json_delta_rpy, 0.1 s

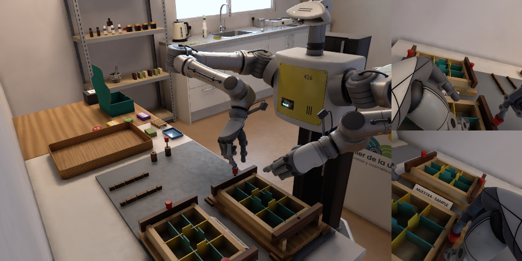R 492 56 916, -3 30 -95, 99 12 1, 16, tips 15 27 134, 17 72 135, 7 47 80, -11 43 71. L 483 194 964, 13 -78 -61, -99 -17 0, 18, tips 15 -28 134, 16 -77 136, 7 -47 80, -11 -43 71. Base. Camera 1069 687 1449, -49 -75 -43, -82 57 -6

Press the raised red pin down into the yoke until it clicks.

{"right": {"position": {"x": 0.3, "y": 0.4, "z": -3.7}, "grip": 0.17}, "left": {"grip": 0.18}}
